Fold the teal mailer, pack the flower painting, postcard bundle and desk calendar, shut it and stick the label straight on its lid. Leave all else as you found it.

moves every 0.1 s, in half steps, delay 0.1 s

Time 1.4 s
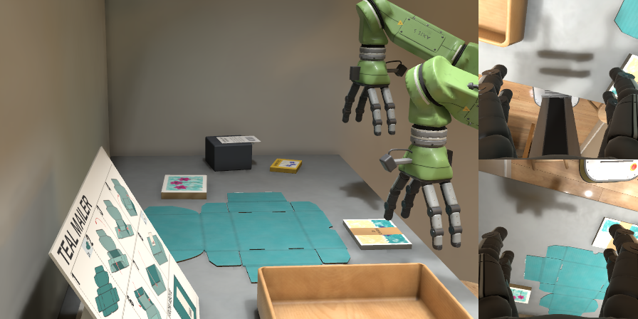C515 R573578638500600500535500406126t518426647i518574647m482574647r482426647e642540611 L579602529500600500465500594126t518574647i518426647m482426647r482574647e653558520

R503498499 L503498499
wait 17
R497498501502498501500 L503496497t500499500i500501500m500501500r500499500
R472492508511486504500t500506500i500494500m500494500r500506500 L504480487t500494500i500506500m500506500r500494500
R445486514520474508500t500512500i500489500m500489500r500511500 L505462476t500488500i500512500m500512500r500488500
R431484518524470510500t500511500i500489500m500489500r500511500 L505454470t500489500i500512500m500512500r500488500
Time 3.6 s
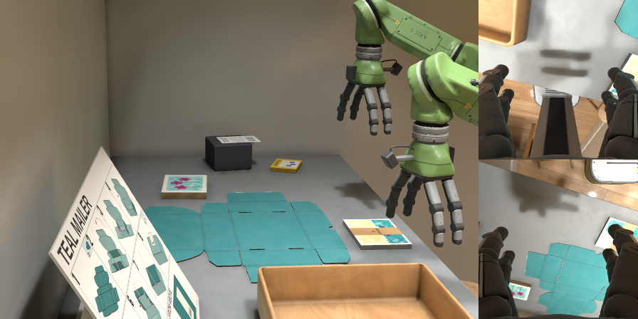C515 R569577639498600505541506409125t518430647i518570647m482570647r482430647e640540612 L579599528500600500465500594124t518570647i518430647m482430647r482570647e653557519

R429486520529466509500t500509499i500489499m500489499r500511499 L508456469t500491500i500511500m500511500r500489500
R415488518541456511500t500506500i500489500m500489500r500511500 L508460461t500494500i500511500m500511500r500489500
R402490511557444513500t500505500i500489500m500489500r500511500 L508466454t500495500i500511500m500511500r500489500
R403492501567438513500t500506500i500488500m500488500r500512500 L508470448t500495500i500511500m500511500r500489500
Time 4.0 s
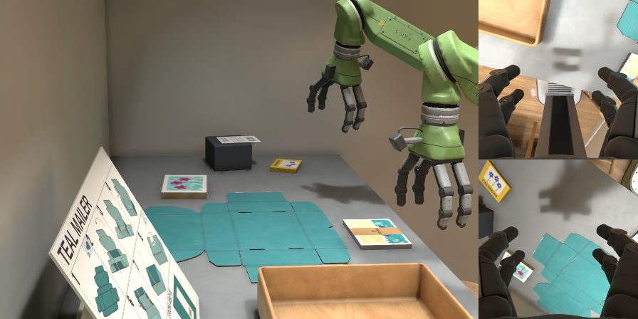C515 R551575644487595528564529429098t518442647i518556647m482556647r482444647e631542613 L580590520500600500465500594098t518558647i518445647m482445647r482555647e653554517

R412496494573436514500t500507500i500489498m500489498r500511498 L509474444493502502500t500493499i500511498m500511498r500489498
R421496490575436515500t500508500i500489494m500489494r500511494 L506486426462516513500t500492500i500504500m500504500r500496500e529498501
R430496489577434514500t500508500i500488488m500488488r500512488 L503494411431528527500t500492500i500504499m500504499r500496499
R439498487578432512500t500508498i500487486m500487486r500513486 L499486422422526534500t500496500i500503500m500503500r500497500
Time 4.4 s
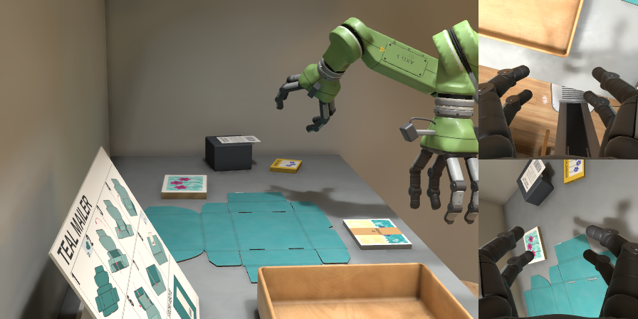C515 R531574644459568561581558489075t518450647i518541643m482541643r482459643e631549608 L581586505493598483472515595079t518550647i518455646m482455646r482545646e656552515

R443504488577430507500t500509494i500489489m500489489r500511489 L498474441429518539500t500496500i500514498m500514498r500486498
R449510488577428503500t500509491i500490495m500490495r500510495 L493470456441512542500t500501500i500501500m500501500r500499500
R457518484578428499500t500510488i500492498m500492498r500508498 L490470465450510545500t500496499i500498500m500498500r500502500
R468524475576430498500t500511490i500495500m500495500r500505500 L486472477459514544500t500490500i500509499m500509499r500491499
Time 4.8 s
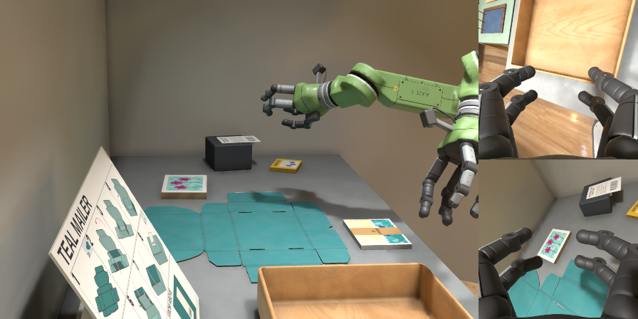C515 R518574642426532559567545559050t518462640i518527631m482527631r482473631e640556607 L579580492464573443473551582069t518546647i518462645m482462645r482538645e671560517

R477528468575430496500t500510493i500497500m500497500r500503500 L481476486466520542500t500498500i500497500m500497500r500503500
R490524459572430497500t500508497 L475482492470528537500t500500499
R498518451571428499500t500497501i500499499m500499499r500501499 L470488497468536530500
R506502441571428501500t500502498i500493497m500493497r500507497 L464492501465544525500t500501499
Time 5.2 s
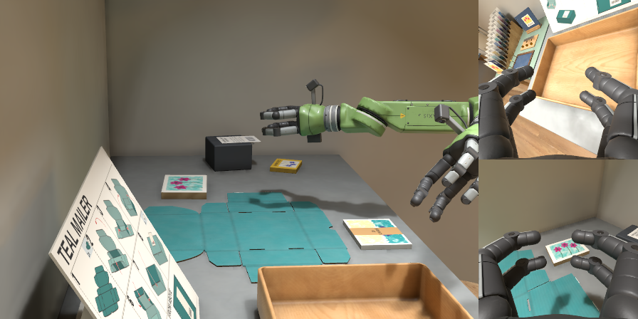C515 R512578634404510526526499596034t518474631i518523631m482523631r482477631e647559608 L573575488437545436470562573067t518542646i518459646m482459646r482541646e685563515

R513488433570430503500t500503499i500499500m500499500r500501500 L459498504462548520500
R519474424570430505500t500506498i500497500m500497500r500503500 L460500506462550515500
R524464422571428507500t500504500i500503501m500503501r500497501 L464498510458550514500
R531464422574428506500i500503501 L467492511457548516500
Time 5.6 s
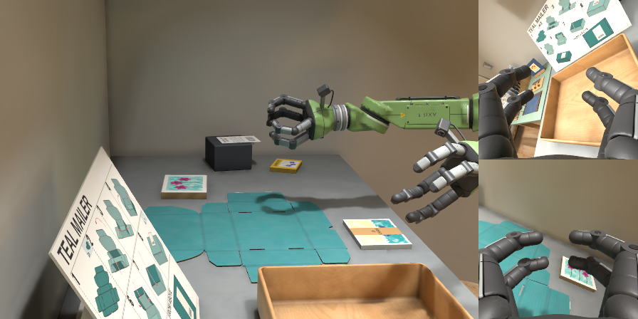C515 R514574617402506479479450584028t518476630i518520630m482520630r482480630e648556609 L563573489414520453485578560070t518543645i518457646m482457646r482543646e693565515

R538466424576430505500m500503501 L472488514457548518500
R545476430577430501500 L479480519459546519500
R550482434578430499500 L483474520459544519500
R555490438579430495500 L486472525461546517500
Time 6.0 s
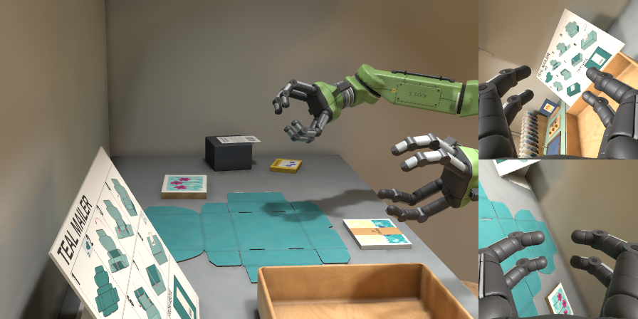C515 R523569600423527443452416526030t518477630i518523631m482523631r482477630e645553610 L557569493402498480491593537070t518543645i518457646m482457646r482543646e695565517

R558498441580430493500 L487474529465546512500
R560504441578428493500 L488482532467546504500
R563506440576426492500 L490492532470546495500
R567508439574422492500 L494504527470546482500
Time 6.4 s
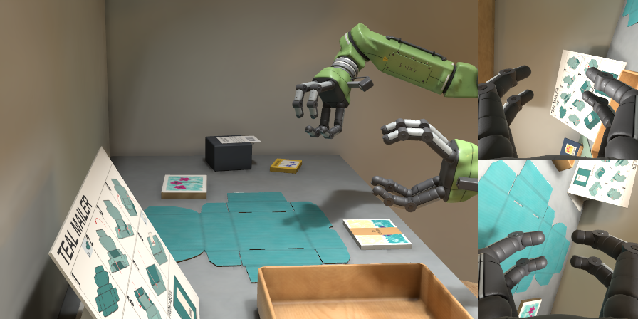C515 R536570587456565438455424453030t518477630i518523631m482523631r482477630e638548611 L554564500401491514493599514070t518543645i518457646m482457646r482543646e689563517

R572506438573420493500 L496514520467544473500
R575508440571422493500 L503524509463538463500
R579506441569420492500 L511526499461534458500
R584506446569420492500 L522524484455530455500
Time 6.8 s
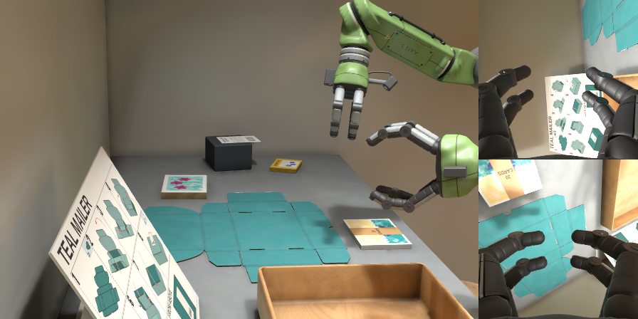C515 R552573575488593466494465407030t518477630i518523631m482523631r482477630e631542607 L553569504411518541514598488070t518543645i518457646m482457646r482543646e680560513

R583506457565426493500 L533520475447528454500
R554504475542454494500 L544514468441528454500
L555508465439530454500
L564500463439532454500
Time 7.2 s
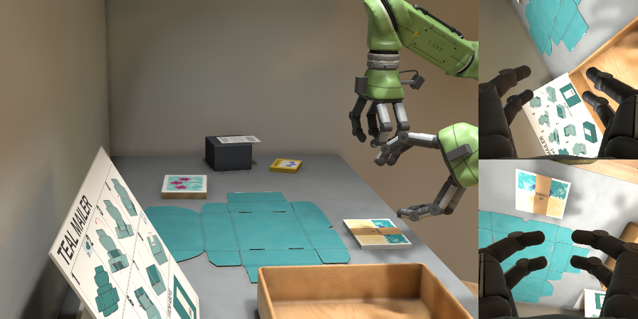C515 R565575568499600500534500406030t518477630i518523631m482523631r482477630e632537599 L562574498433561542536577447070t518543645i518457646m482457646r482543646e671554508

L571496466440534452500
L580496471445532449500
L588496479450528447500
L597498492455524442500
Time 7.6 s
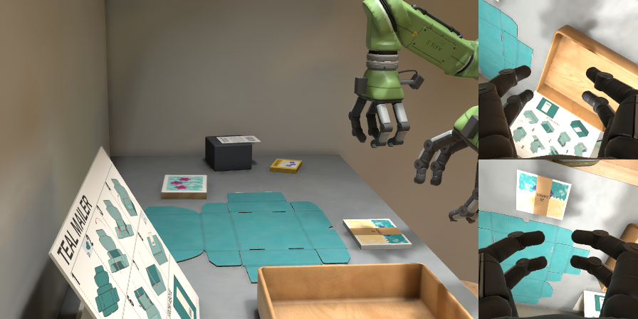C515 R565575568500600500535500406030t518477630i518523631m482523631r482477630e631536599 L579575490467592521540533414070t518543645i518457646m482457646r482543646e665547506

L596502503462518442500
L561502504476510461500
Re498502499 L522500505e500470506
L503500503497502495500
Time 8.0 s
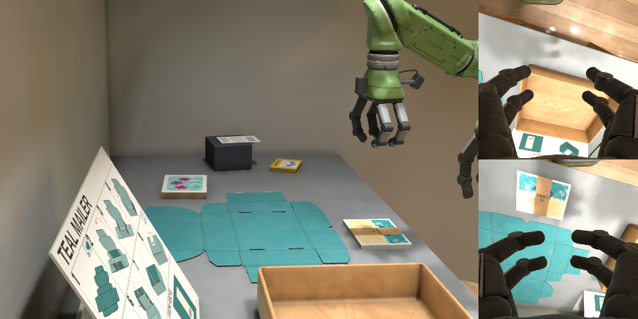C515 R565575568500600500535500406030t518477630i518523631m482523631r482477630e631536599 L595575489499600500536501407070t518543645i518457646m482457646r482543646e665539509

hold
hold
hold
R504498501
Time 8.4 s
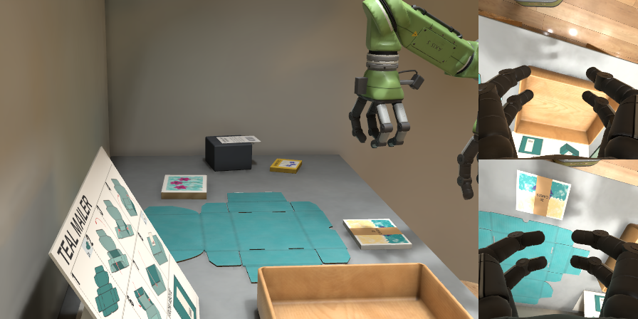C515 R565575568500600500535500406030t518477630i518523631m482523631r482477630e631536599 L595575489500600500535500406070t518543645i518457646m482457646r482543646e665536510

L503498503
L505498504
hold
hold
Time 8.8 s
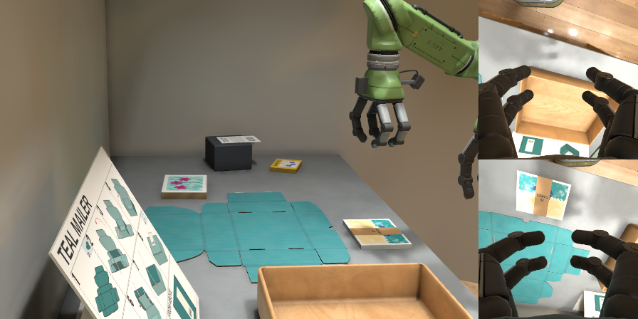C515 R565575568500600500535500406030t518477630i518523631m482523631r482477630e632536599 L595575489500600500535500406070t518543645i518457646m482457646r482543646e666536510

hold
B503501495
L502498501 B510502481
B518504464
B524505454
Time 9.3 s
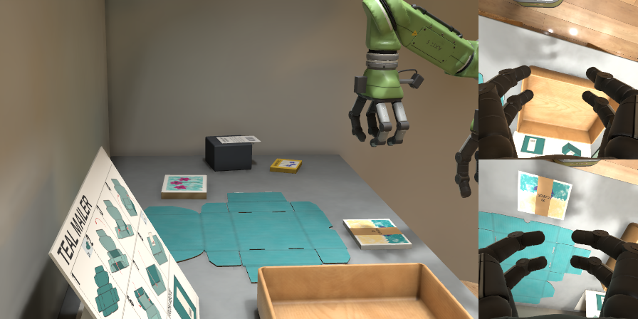C515 R564574570500600500532500405030t518477630i518523631m482523631r482477630e631536599 L593575491500600500533500406070t518543645i518457646m482457646r482543646e663536509

B523505456
B516503469
B507501487
B502500498
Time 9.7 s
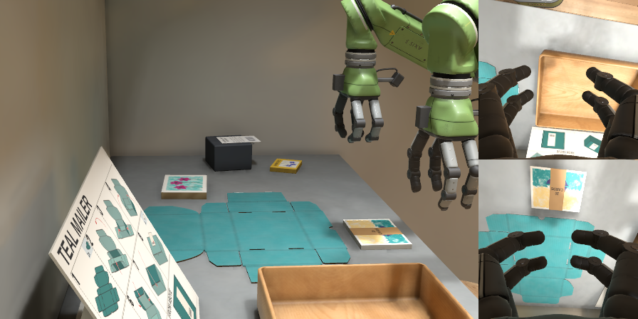C515 R555576580501600500521500402030t518477630i518523631m482523631r482477630e627536601 L574576497501600500521500402070t518543645i518457646m482457646r482543646e648536508

B500500499
B501500496
B502501494
B504501493
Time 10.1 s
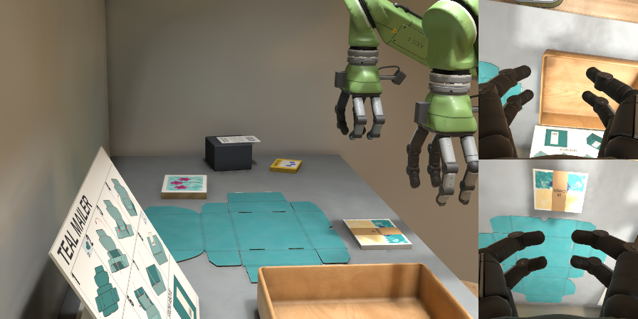C515 R558574582500600500520500402030t518477630i518523631m482523631r482477630e627536602 L576574499500600500520500402070t518543645i518457646m482457646r482543646e647536508

B505501492
B506501491
B506501489
B506501487
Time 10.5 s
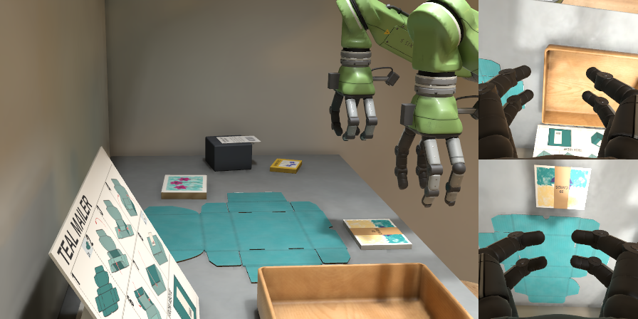C515 R554575583500600500518500402030t518477630i518523631m482523631r482477630e626536602 L570575500500600500518500402070t518543645i518457646m482457646r482543646e644536508

B506502486
B507502486
B508502485
B509502484
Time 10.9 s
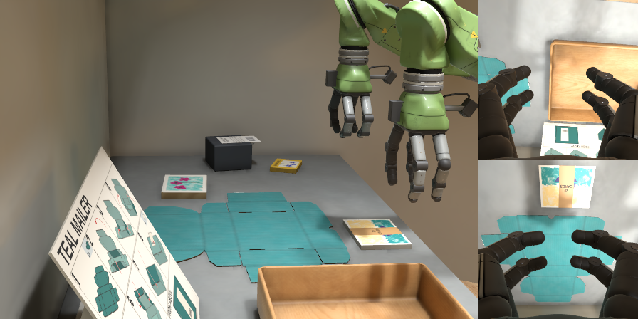C515 R554575587500600500514500401030t518477630i518523631m482523631r482477630e625536603 L566575503500600500514500401070t518543645i518457646m482457646r482543646e639536508

B509502483
B509502483
B509502483
B509502483
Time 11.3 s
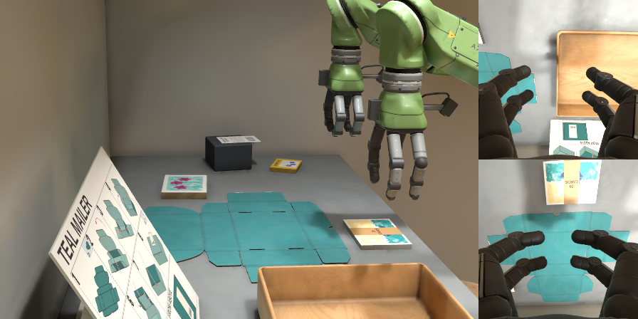C515 R551575591500600500509500400030t518477630i518523631m482523631r482477630e623536604 L559575507500600500509500400070t518543645i518457646m482457646r482543646e633536508

B509502482
B509502482
B509502482
B509502483
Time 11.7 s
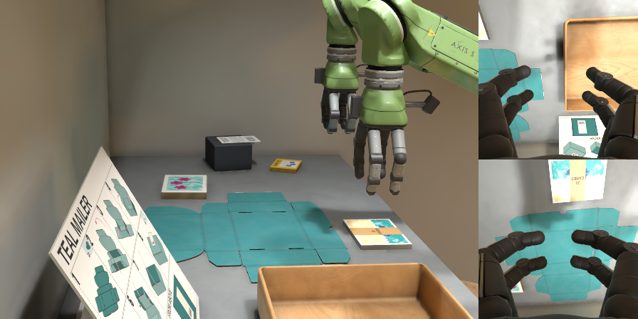C515 R549575596500600500503500400030t518477630i518523631m482523631r482477630e622536605 L553575512500600500504500400070t518543645i518457646m482457646r482543646e626536509

B509502483
B508502484
B508502484
B508501485
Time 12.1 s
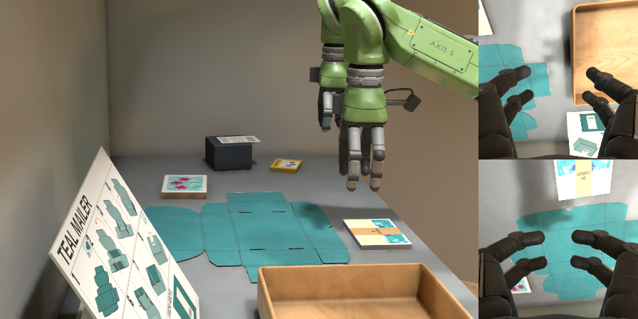C515 R547575601500600500498500400030t518477630i518523631m482523631r482477630e621536606 L547575517500600500499500400070t518543645i518457646m482457646r482543646e620536510

B507501486
B506502488
B506502489
B506501490
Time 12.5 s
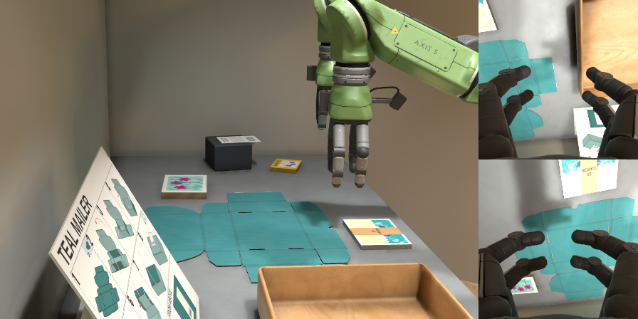C515 R546575605500600500494500400030t518477630i518523631m482523631r482477630e620536607 L542575521500600500494500400070t518543645i518457646m482457646r482543646e615536511

B505501491
B504501492
B503501493
B502500495
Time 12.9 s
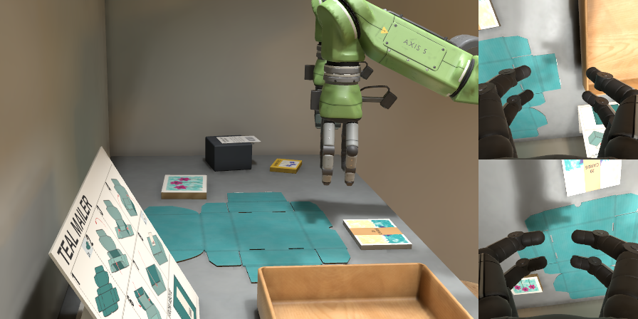C515 R545575608500600500491500400030t518477630i518523631m482523631r482477630e619536608 L539575524500600500492500400070t518543645i518457646m482457646r482543646e612536512

B501500497
hold
hold
hold
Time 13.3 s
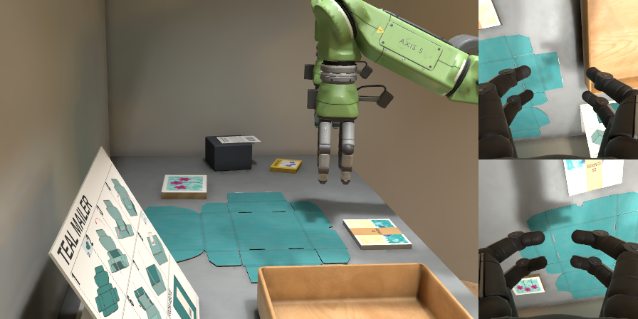C515 R545575609500600500490500400030t518477630i518523631m482523631r482477630e619536608 L538575525500600500491500400070t518543645i518457646m482457646r482543646e611536513

hold
hold
hold
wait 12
B500501498
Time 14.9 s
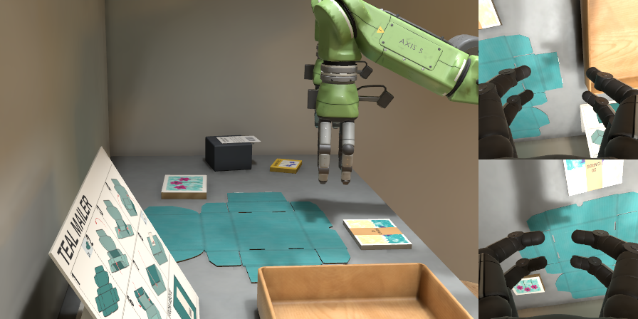C515 R545575609500600500490500400030t518477630i518523631m482523631r482477630e619536608 L538575525500600500491500400070t518543645i518457646m482457646r482543646e611536513

B501503488
B502508472
B502511460
B502511461
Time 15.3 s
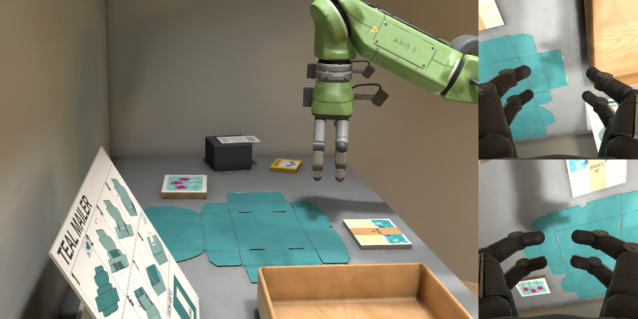C515 R548575613500600500485500401030t518477630i518523631m482523631r482477630e620536608 L536575530500600500485500401070t518543645i518457646m482457646r482543646e608536513

B502507474
hold
hold
hold
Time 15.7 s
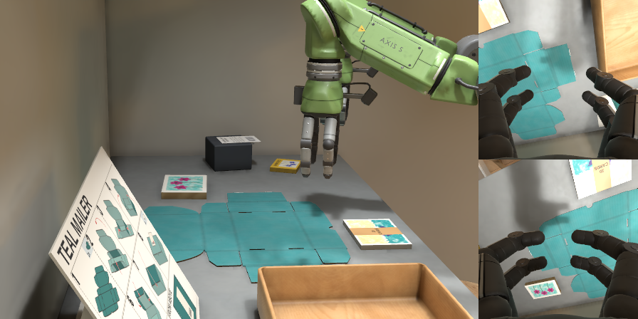C515 R550575617500600500478500402030t518477630i518523631m482523631r482477630e623536607 L533575534500600500479500402070t518543645i518457646m482457646r482543646e604536514

hold
hold
hold
hold
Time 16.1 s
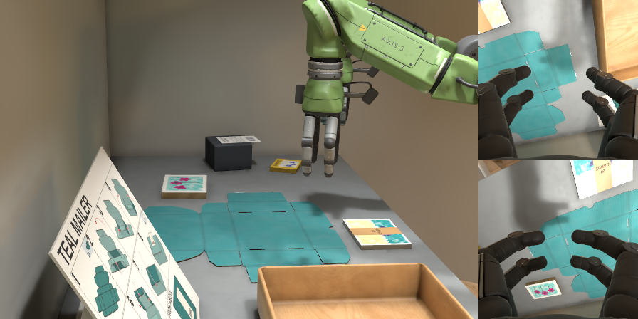C515 R551575617500600500479500402030t518477630i518523631m482523631r482477630e623536607 L534575535500600500479500402070t518543645i518457646m482457646r482543646e604536514

R501502498 L501502498
R502512501e500512500 L502512501e500512500
R504526501e500528500 L504526501e500528500
R504540501e500540500 L504540501e500540500
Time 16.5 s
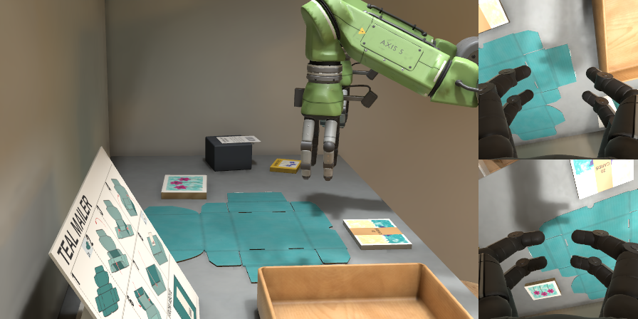C515 R551577617500600500479500402030t518477630i518523631m482523631r482477630e623537607 L534577534500600500479500402070t518543645i518457646m482457646r482543646e604537514

R503550499e500548500 L503550499e500548500
R501548498e498548499 L501548498e498548499
R501544498e498546499 L501544498e498546499
R503544499e498544499 L502544501e498544499
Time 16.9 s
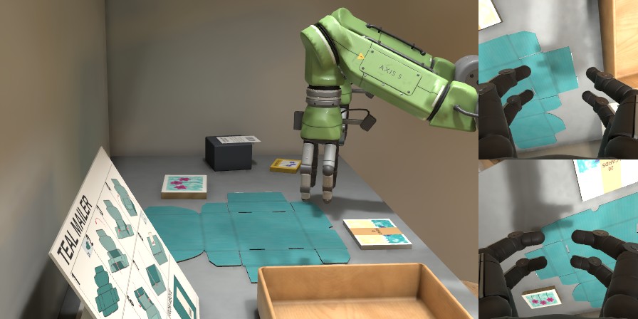C515 R551587617500600500479500402030t518477630i518523631m482523631r482477630e624547607 L534588534500600500479500402070t518543645i518457646m482457646r482543646e604547514

R502544501e500546500 L502544501e500546500
R502542501e498544499 L503542499e498544499
R502540501e498542499 L503540499e498542499
R503542499e500542500 L503542499e500542500
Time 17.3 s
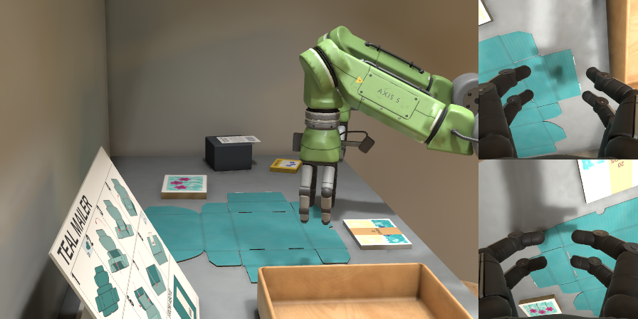C515 R551597617500600500479500402030t518477630i518523631m482523631r482477630e623557607 L534597534500600500479500402070t518543645i518457646m482457646r482543646e604557514

R503536499e498540499 L502536501e497540501
R503524499e497530501 L502524501e496532501
Le497514501
Re497504501 Le497502501
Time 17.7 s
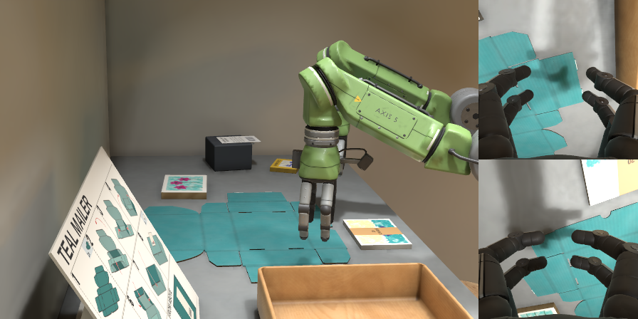C515 R551604617500600500479500402030t518477630i518523631m482523631r482477630e623565607 L534604534500600500479500402070t518543645i518457646m482457646r482543646e604565514

hold
hold
hold
R497508491497534503500 L484508537500494500500
R493518483494568506500 L466514575500488500500
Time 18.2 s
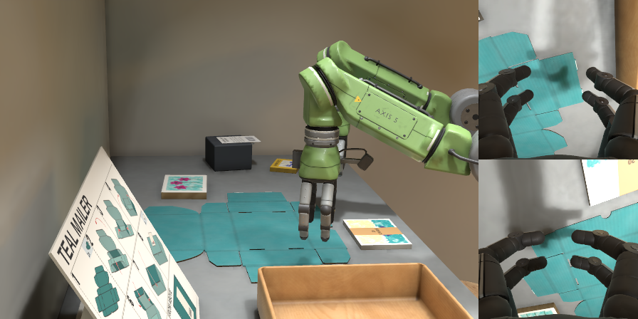C515 R551604617500600500479500402030t518477630i518523631m482523631r482477630e623565607 L534604535500600500479500402070t518543645i518457646m482457646r482543646e604565514

R491522481493580508500 L459516592500486500500
R491522481493580508500e523498494 L458516594501486503500
R492520479493582510500 L459516592501486503500
R494522477493582510500 L459514590501486503500
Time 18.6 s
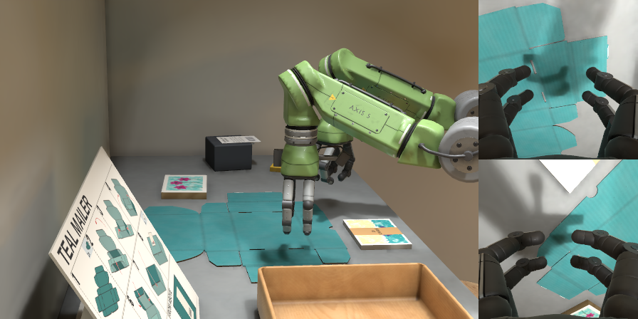C515 R548608613494600497431494428030t518477630i518523631m482523631r482477630e626566607 L525608552501600499488499401070t518543645i518457646m482457646r482543646e593564522

R494528477493580510500 L461514593501486503500
R494536479493574508500 L459514592501486503500
R496544486496550505500 L459516592503486503500
R500546494497524503500 L459516592503486503500
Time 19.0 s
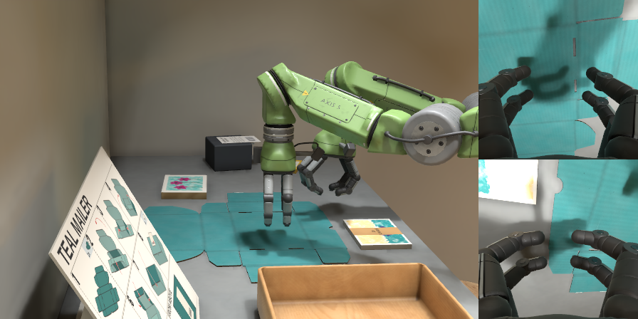C515 R546614609486599498403486479030t518477630i518523631m482523631r482477630e631567605 L516611572501600499499499400070t518543645i518457646m482457646r482543646e581560533

R501542498 L459520590501488503500
R503538499 L461526584501488503500
R503530499 L476536556503492503500
R503524499 L490540524
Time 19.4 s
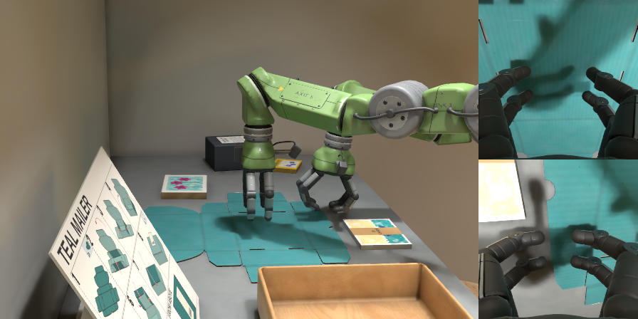C515 R546624608485599498402485490030t518477630i518523631m482523631r482477630e632570605 L507616591502600499508498400070t518543645i518457646m482457646r482543646e569551547

R503518499 L499534504503498503500
R503516497 L501522498
Rr500500501 L501518496501500503500
R501508498 L501516498
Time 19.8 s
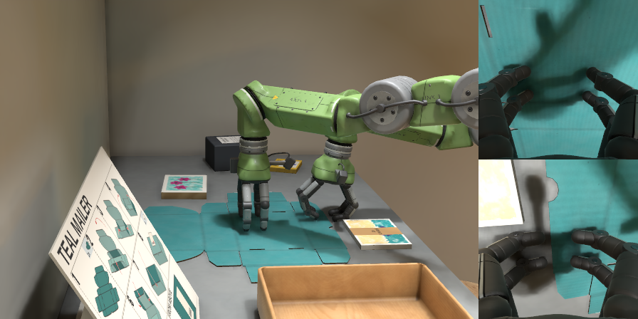C515 R546628608484599498402484490029t518478629i518523631m482523631r482478629e633572605 L506623594501600500511500401070t518543645i518457646m482457646r482543646e568551549

Rt500498502r500498502 L501520498
L501526496m500499500r500499500
Rt500497502 L501526496
hold
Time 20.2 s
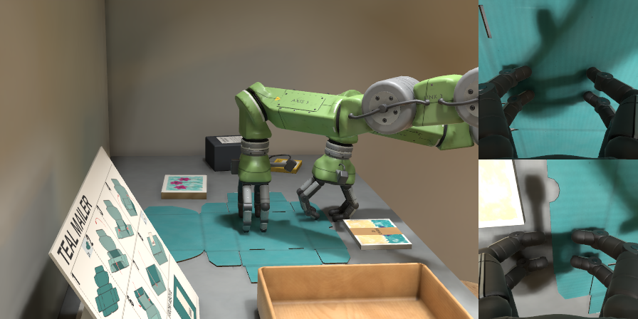C515 R546628608484599498402484490029t518479629i518523631m482523631r482478629e632572605 L506624595499600500510501401069t518543645i518458645m482458645r482545645e567551549

Rt500497503r500497503 Li500498501m500498500r500497501
Rt500496503 Lm500497500
Rr500497503 L502528494i500497501r500496501
R492510498 L504536495
R485508495 L506546495m500497501
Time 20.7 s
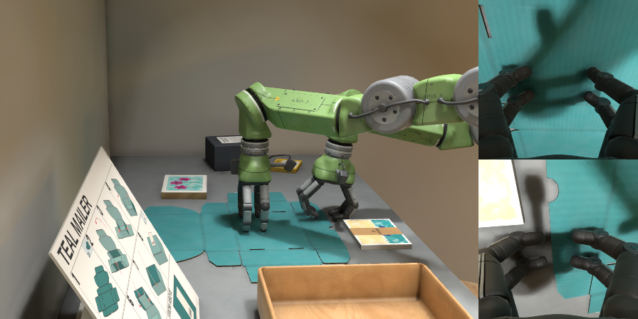C515 R546627608484599498402484490029t518478630i518523631m482523631r482478630e632572605 L506624595499600500510500401069t518543645i518458645m482458645r482545645e567551549

R478510495r500498502 L508548496i500496502r500495502
R476510497 Lm500496501
R473510498 L506548494t500499501r500494502
R473510498t500500501 Lt500498501i500495502r500493502
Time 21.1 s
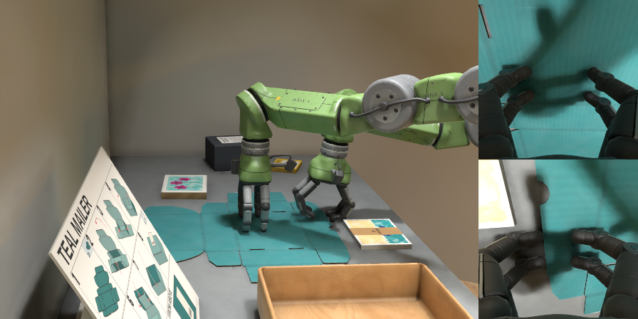C515 R543627607484599499402484490032t518475631i518523631m482523631r482475631e629571605 L506624595498600500510500401069t518544645i518459644m482458645r482545645e567551550

R477510499t500503501r500502501 Li500495502m500496501
R481510500t500506499i500497499m500497499r500506498 Li500495502
R483504501t500509497i500494497m500494497r500510496 Lr500493501
R484498499i500494498 Li500495502
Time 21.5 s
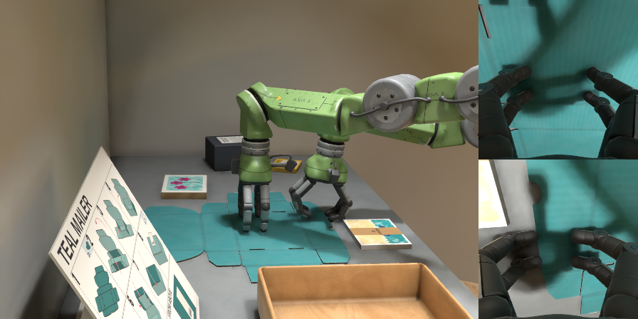C515 R542627607485599499402485490037t518470632i518523631m482523631r482470632e626571605 L506624594498600500510500401069t518543645i518458645m482457645r482544645e567551550

R484494499
R482488498m500499500 Li500494502
R482486498 Lr500492501
R484486499
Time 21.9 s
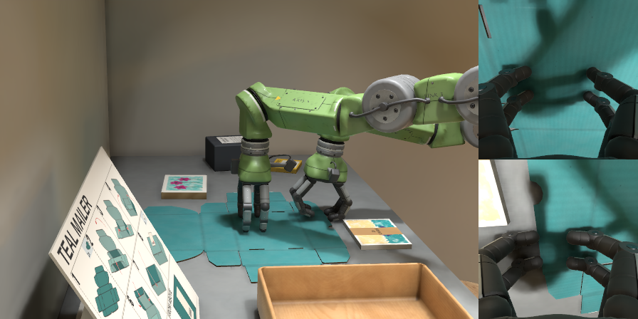C515 R542626607485599499402485489030t518471632i518517629m482517628r482471631e627571605 L506624595498600500510500401069t518543645i518458645m482457645r482544645e567551550

R484486499 Lm500496500
R484486499t500509497m500499500r500509497 Li500493502
R484486499i500499499m500498499r500510496 Lr500491501
R484484499t500510496i500498499m500497499r500511496
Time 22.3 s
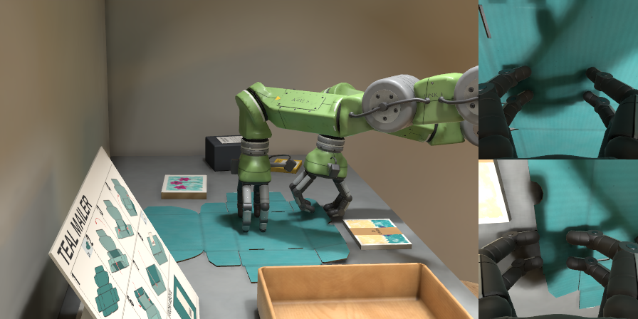C515 R542624607485599499402485489030t518471632i518517629m482518629r482472631e627570605 L506624594498600500511500401069t518543645i518458645m482456645r482544645e567551550

R484484499r500511496
R482486498 Li500493502
R480486498t500508497m500501500r500508498 Lm500500501
R478488497t500506498i500502501m500502501r500506499 Li500492502r500490501
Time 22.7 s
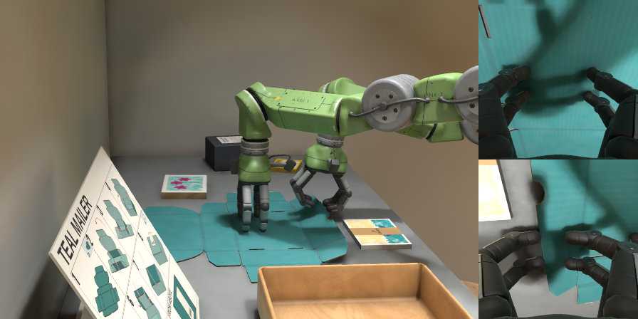C515 R541621607485599499402485489026t518473631i518515628m482515628r482474630e626569605 L506624594498600500511500401069t518543645i518458645m482455645r482544645e567551550

R480492498
Rm500502501r500505498 Lt499500500m500501500
Rt500505498i500503501m500503501r500504499 Lt500501500i500492502
Ri500503501m500503501 Lt500501500m500502500
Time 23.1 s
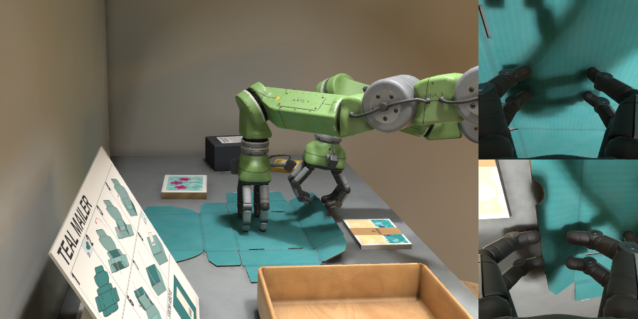C515 R540619607485599499402485489028t518473632i518517629m482517629r482474631e625568605 L506624594498600500511501401069t518543645i518458645m482455646r482544645e567551549

R488502498t500504498i500504501m500503501r500503499 Lr500489501
R502508501498500506500m500503501r500503499 Li500491502m500503500
R515512505498500512500r500502499 L509544497
R525524508498500512500t500501500i500503501m500503501r500502500 L510524495
